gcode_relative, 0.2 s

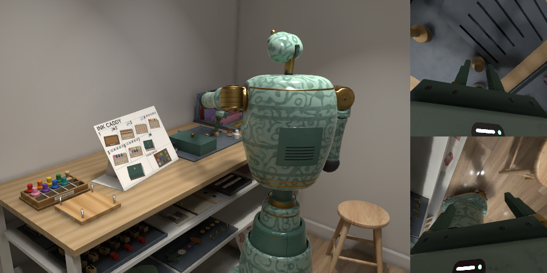R 351 -216 691, 0 0 -100, 0 -100 0, 110. L 627 227 899, 5 19 -98, 97 -25 0, 36. Base. Camera -1486 524 1573, 94 -10 -32, -10 -99 2

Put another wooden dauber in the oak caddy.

T2 G91 G1 X0.3 Y0.0 Z-0.1 A0.0 B0.0 C0.0 S0.2
